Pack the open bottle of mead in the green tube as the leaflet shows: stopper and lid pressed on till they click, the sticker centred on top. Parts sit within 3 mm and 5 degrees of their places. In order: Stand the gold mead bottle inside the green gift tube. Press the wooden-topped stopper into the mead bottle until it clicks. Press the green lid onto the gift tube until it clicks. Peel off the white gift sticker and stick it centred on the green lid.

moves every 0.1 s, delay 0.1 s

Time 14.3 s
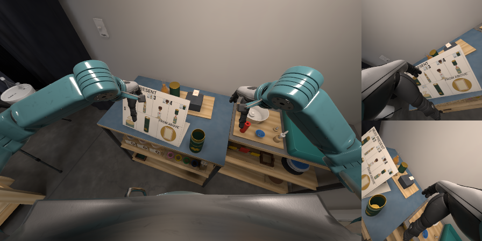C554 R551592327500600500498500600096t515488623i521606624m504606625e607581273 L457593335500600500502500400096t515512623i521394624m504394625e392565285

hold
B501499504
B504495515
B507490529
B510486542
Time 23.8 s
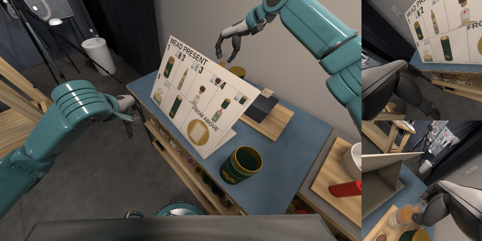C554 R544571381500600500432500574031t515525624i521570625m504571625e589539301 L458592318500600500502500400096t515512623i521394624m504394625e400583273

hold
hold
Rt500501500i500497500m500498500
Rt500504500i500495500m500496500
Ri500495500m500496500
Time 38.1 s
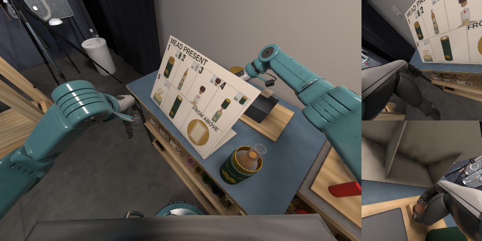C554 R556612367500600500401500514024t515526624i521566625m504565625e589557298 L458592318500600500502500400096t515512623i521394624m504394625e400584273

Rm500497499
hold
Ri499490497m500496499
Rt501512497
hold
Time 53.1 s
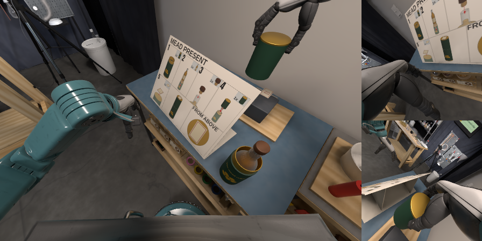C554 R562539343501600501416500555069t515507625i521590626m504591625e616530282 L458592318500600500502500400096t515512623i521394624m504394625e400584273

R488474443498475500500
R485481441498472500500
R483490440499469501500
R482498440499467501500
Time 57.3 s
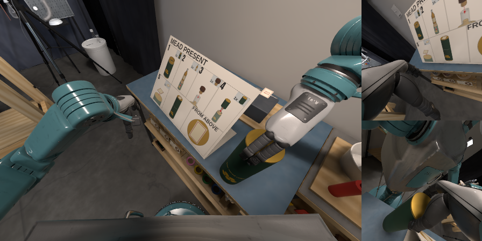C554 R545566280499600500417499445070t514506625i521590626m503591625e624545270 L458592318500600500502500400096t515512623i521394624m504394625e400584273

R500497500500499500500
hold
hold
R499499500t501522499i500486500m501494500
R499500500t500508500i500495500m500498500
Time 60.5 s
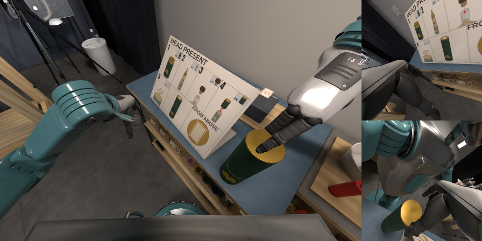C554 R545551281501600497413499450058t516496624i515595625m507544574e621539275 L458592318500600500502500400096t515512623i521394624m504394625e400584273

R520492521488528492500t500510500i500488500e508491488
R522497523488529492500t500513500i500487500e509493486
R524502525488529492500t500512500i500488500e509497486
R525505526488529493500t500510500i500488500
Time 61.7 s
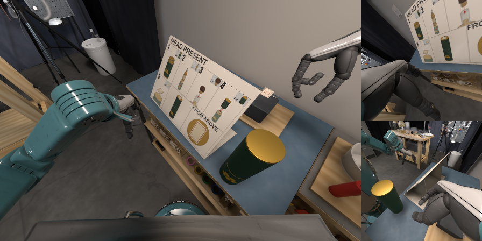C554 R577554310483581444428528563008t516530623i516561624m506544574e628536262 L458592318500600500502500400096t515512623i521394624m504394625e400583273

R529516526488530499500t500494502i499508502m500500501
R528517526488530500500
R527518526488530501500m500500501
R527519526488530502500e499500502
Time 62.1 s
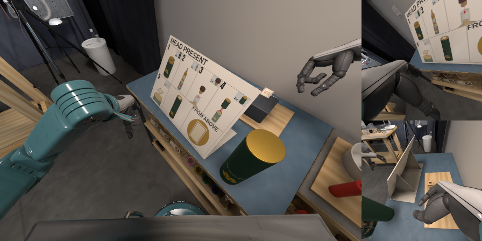C554 R589561322457570443462543582009t516530624i516563625m506544574e629538262 L458592318500600500502500400096t515512623i521394624m504394625e400583273

R526520526489530502500
R524521526489530503500
R522523526489530504500
R521525527489530505500
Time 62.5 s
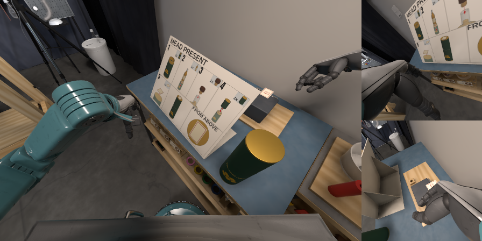C554 R600570334431558457498558582012t515528624i515566625m506544574e628539263 L458592318500600500502500400096t515512623i521394624m504394625e400584273

R520526527489529506500
R518528526489529507500
R515531527490530508500
R513533527490530508500
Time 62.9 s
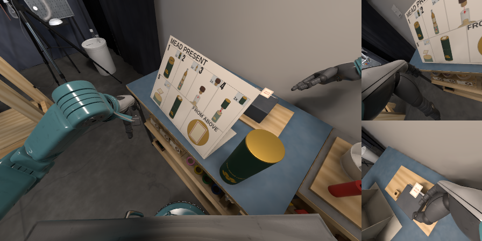C554 R607579344414547479522570567012t515528624i515566625m506544574e625543268 L458592318500600500502500400096t515512623i521394624m504394625e400584273

R509533526490527508500
R505532524492523508500
R502525518495517507500
R500515511497510504500
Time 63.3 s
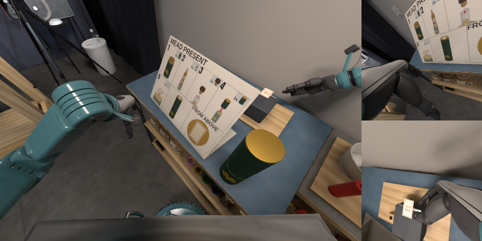C554 R612594358407533514536584540012t515528624i515566625m506544574e621549273 L458592318500600500502500400096t515512623i521394624m504394625e400584273

R500507505
R500502502500501500500
hold
hold
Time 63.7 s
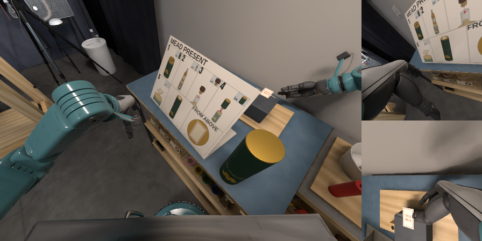C554 R613598361407530522536587535012t515528624i515566625m506544574e618552276 L458592318500600500502500400096t515512623i521394624m504394625e400584273

hold
R496501501t500501500i500499500
R492503502499500500500t500509498i501493498m500500499
R489504503t500503500i500499500m500499500
R487505504t500505499i500497499m500500499
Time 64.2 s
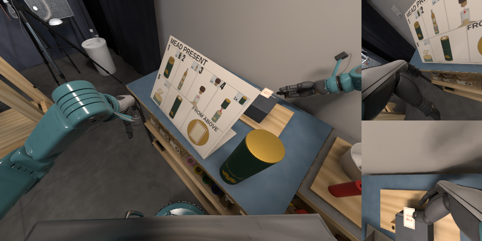C554 R611599362407530522536587534009t515530624i516564625m506544574e618552276 L458592318500600500502500400096t515512623i521394624m504394625e400584273

R487504504t501514495i502487496m500500498e501498498
R488504503500501500500t500499500i500501500m500500501
R489503503t501507498i501495499m500500499
R491503501t501507498i501494498m500500497
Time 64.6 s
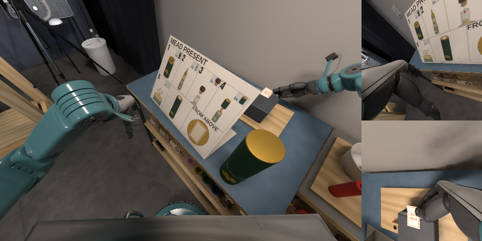C554 R606600363407530522536587534000t516539622i517555622m506543573e619552275 L458592318500600500502500400096t515512623i521394624m504394625e400584273

R492501501t502514495i502487495m500500497
R495501501t501509497i501491497m500500497
Rt500506498i500495499m500500497
Rt499499501i499502502m500500497
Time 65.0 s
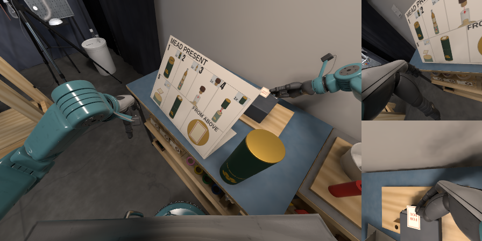C554 R603601364407530522536587534000t517541621i517554622m506543570e619552275 L458592318500600500502500400096t515512623i521394624m504394625e400584273

Rt499495502i499506502m500500497
hold
Rt499499500i499503500m500501499
Rt500502499i500499499m500501499
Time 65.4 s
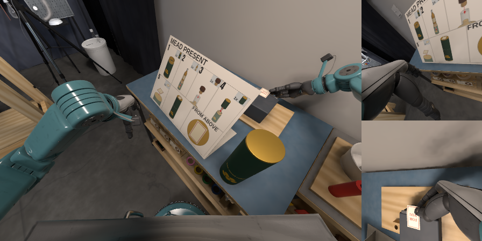C554 R603601364407530522536587534000t516538623i516557624m506544567e619552275 L458592318500600500502500400096t515512623i521394624m504394625e400584273

Rt500504499i500497499m500501498
Rt501505499i501496499m500500497
Rt500502500i500498500
Rt500501500m500500498
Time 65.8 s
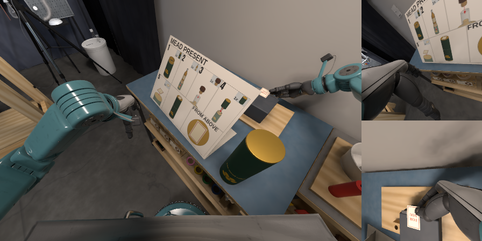C554 R603601364407530522536587534000t516540622i516556623m506545565e619552275 L458592318500600500502500400096t515512623i521394624m504394625e400583273

Rt499500500i500500501m500501500
Rm500500501
hold
Rt500501500i500498500
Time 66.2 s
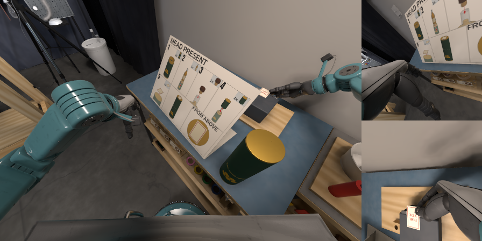C554 R603601364407530522536587534000t516540623i516556624m507545564e619552275 L458592318500600500502500400096t515512623i521394624m504394625e400583273

Rm500500501
R500499500t500502500
R500497500t500503500i500498499
R500495500
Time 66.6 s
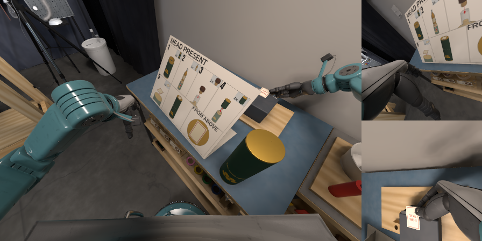C554 R603601364407530522536587534000t516540623i516556625m507545565e619552275 L458592318500600500502500400096t515512623i521394624m504394625e400583273

R500494500
R500491500
R500487500i500498500
R500486500t500502499
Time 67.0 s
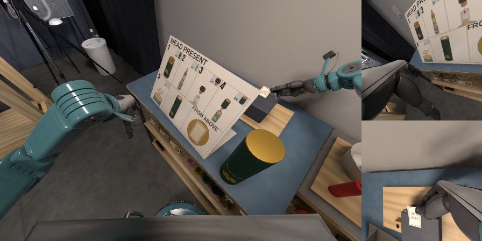C554 R603599364407530522536587534000t515541623i516555624m507545565e620551274 L458592318500600500502500400096t515512623i521394624m504394625e400584273

R500488500i500498499
R500492500t500503499i500497499
hold
Rt500504499m500500499
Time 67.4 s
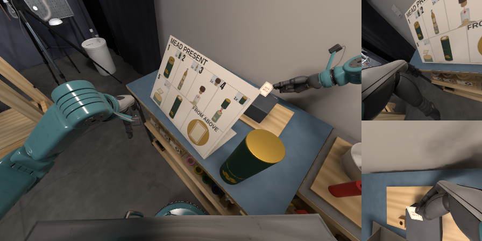C554 R603593364407530523536587534000t515542623i516555624m507545565e621549273 L458592318500600500502500400096t515512623i521394624m504394625e400584273

Ri501496499
Rt501504499
R500498500m500500499
R500494500t501505498
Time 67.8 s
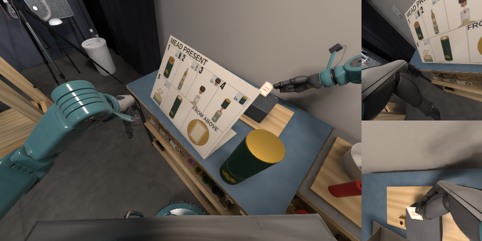C554 R603593364407530522536587534000t515542623i517554624m507545564e621549273 L458592318500600500502500400096t515512623i521394624m504394625e400583273

R500488500499500499500i500495498
R500482500496501496500
R498480498495500495500t501505498
R494482496496496495500t501506498
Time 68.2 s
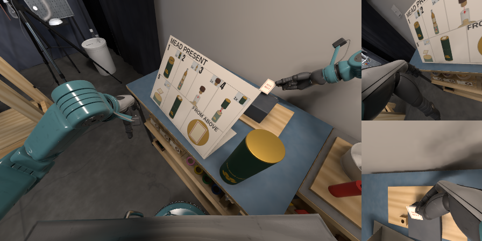C554 R603589364408533522539587531000t516542623i516554624m507545563e621546273 L458592318500600500502500400096t515512623i521394624m504394625e400584273

R489482493497491497500i501495498
R483478489498485498500
R476474484499478500500t501507498i501494498
R469470480500472501500
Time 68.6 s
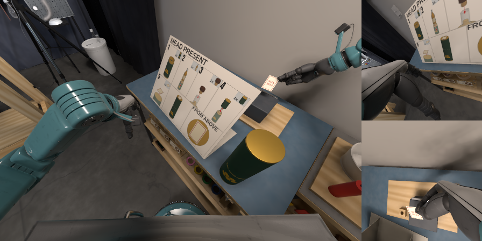C554 R599580360408539509540586532000t516542623i517554624m507545563e621542275 L458592318500600500502500400096t515512623i521394624m504394625e400584273

R466467478501469502500t501508497i501492497
R464467477501467503500t501509497i502491497e487488518
R463467477500467504500e484487519
R462468477499467505500e481488521
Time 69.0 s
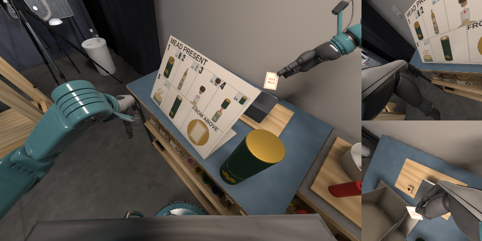C554 R584567349412537469520586547000t516543623i517554624m507545563e617538280 L458592318500600500502500400096t515512623i521394624m504394625e400584273

R462470476499466505500e479490520
R463472476499466505500t501509496i501491496e477490521
R464474475498466504500e477481517
R465478474498467503500e479469513
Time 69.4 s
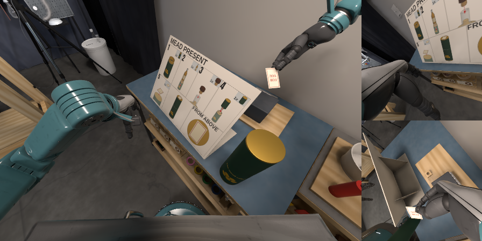C554 R569553337436532430490587548000t516543623i517554624m507545563e609533289 L458592318500600500502500400096t515512623i521394624m504394625e400583273

R467482473499467502500e479463510
R470485472499467501500e477463508
R472488471499467501500e475464506 Le500499500
R473491470499468500500e475469505
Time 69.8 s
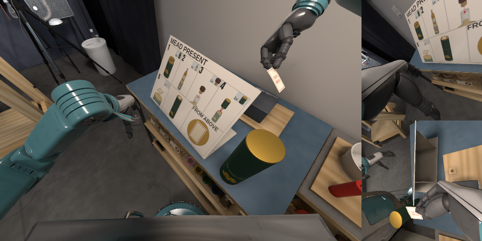C554 R557545325477529407466587535000t516543623i517554624m507545563e599519294 L458592318500600500502500400096t515512623i521394624m504394625e400583273

R474494468500468500500e477475504
R476497467501467500500e479479502
R478499467501468500500e481484502
R479501466501468499500
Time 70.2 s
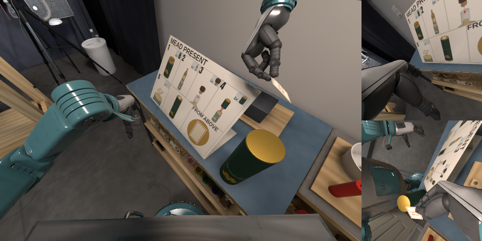C554 R548542312518528406455587518000t516543623i517553624m507545563e589507295 L458592318500600500502500400096t515512623i521394624m504394625e400583273

R481503465502468500500
R482505464503468500500
R484506463503468501500e482490501
R486508463503468502500e480490501
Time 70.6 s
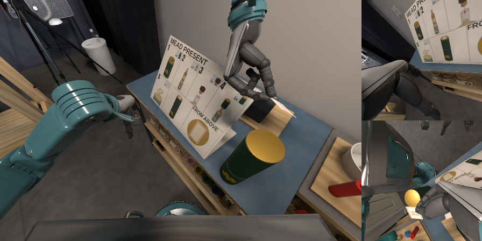C554 R541543298561530427452588496000t516543623i517553624m507545563e582503296 L458592318500600500502500400096t515512623i521394624m504394625e400583273

R489509466503472502500e483493501
R491509472502477502500e484494501
R494507479501483502500
R497505486501489501500
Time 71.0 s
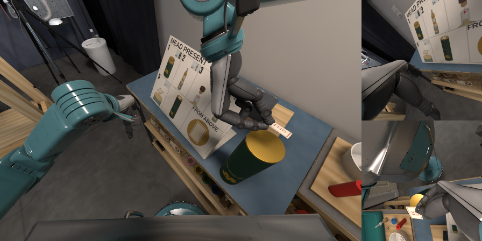C554 R536547283588535466457587477000t516543623i517553624m507545563e574499297 L458592318500600500502500400096t515512623i521394624m504394625e400583273

R499503492501494501500
hold
hold
hold
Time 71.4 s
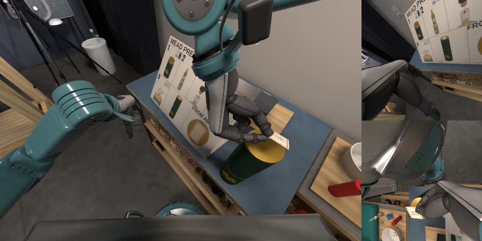C554 R535549280590536477459587474000t516543623i517553624m507545563e572498297 L458592318500600500502500400096t515512623i521394624m504394625e400583273

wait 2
R500501501
R500502501499500502500
R500505502498500504500
R501507502498500505500t502510496i501492497
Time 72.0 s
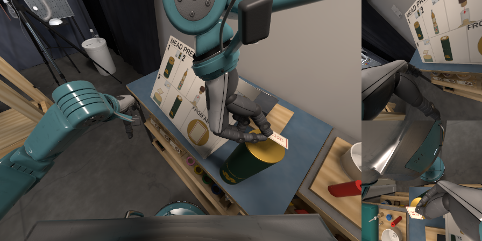C554 R535549280590537476457586473000t516543623i517553624m507545563e572499297 L458592318500600500502500400096t515512623i521394624m504394625e400583273

R501508502498500505500
R501508502498500504500
R500508501499501503500
R500509501499501502500
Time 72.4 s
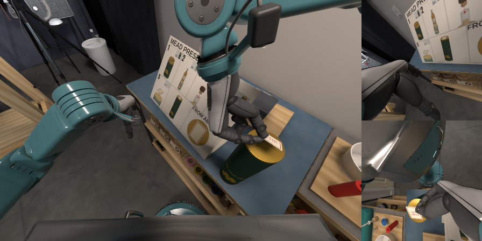C554 R536553281587542475452582471000t516543623i517554624m507545563e575502298 L458592318500600500502500400096t515512623i521394624m504394625e400583273

R500508500499500501500
R500507500499500501500
R500504500
hold
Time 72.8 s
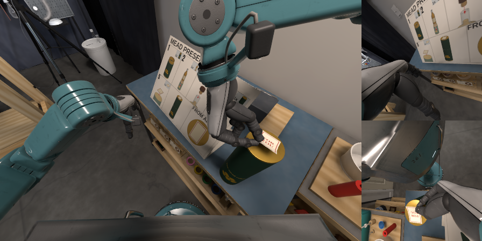C554 R535556281586544474450581470000t516543623i517554624m507545563e576505299 L458592318500600500502500400096t515512623i521394624m504394625e400583273

hold
hold
hold
R500500500499500501500
R500500500498500502500
